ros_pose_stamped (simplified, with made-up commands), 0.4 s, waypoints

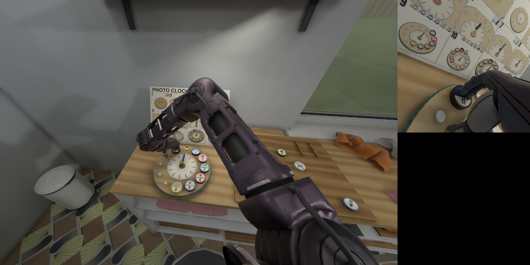R 551 -133 49, 2 -2 -100, 45 -89 2, 51, tips 12 8 105, 20 71 105, 5 71 105, -8 34 55, -18 33 50. Base. Camera 121 -42 556, 64 -37 -67, -50 -87 0
pose: {position: {x: 0.5509, y: -0.1335, z: 0.0490}, orientation: {x: 0.972, y: 0.233, z: 0.005, w: 0.011}}
gripper: {position: 0.0507}
thumb: {thumb_x: 0.0122, thumb_y: 0.0079, thumb_z: 0.1046}
index: {index_x: 0.0197, index_y: 0.0715, index_z: 0.1053}
middle: {middle_x: 0.0051, middle_y: 0.0710, middle_z: 0.1047}
ring: {ring_x: -0.0080, ring_y: 0.0338, ring_z: 0.0552}
little: {little_x: -0.0175, little_y: 0.0330, little_z: 0.0496}
base: {forward: 0.0000, left: 0.0000, turn_left: 0.000}

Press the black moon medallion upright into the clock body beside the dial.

pose: {position: {x: 0.5506, y: -0.1340, z: 0.0729}, orientation: {x: 0.972, y: 0.233, z: 0.000, w: 0.001}}
gripper: {position: 0.0497}
thumb: {thumb_x: 0.0122, thumb_y: 0.0080, thumb_z: 0.1047}
index: {index_x: 0.0206, index_y: 0.0702, index_z: 0.1053}
middle: {middle_x: 0.0050, middle_y: 0.0704, middle_z: 0.1057}
ring: {ring_x: -0.0081, ring_y: 0.0336, ring_z: 0.0545}
little: {little_x: -0.0172, little_y: 0.0330, little_z: 0.0496}
base: {forward: -0.0001, left: -0.0001, turn_left: 0.000}
